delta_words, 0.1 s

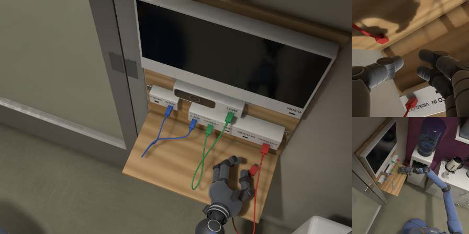R 197 1310 447, 39 44 81, -67 -47 57, 22, tips 0 -23 177, 15 22 178, -15 22 178. Base. Camera 1398, 1 90 43, 100 -1 0

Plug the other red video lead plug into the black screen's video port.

R right 36 down 23 near 3 tipnear 3 cw 1 tipright 3 open 1t500499500i500500500m500500500 B500500500
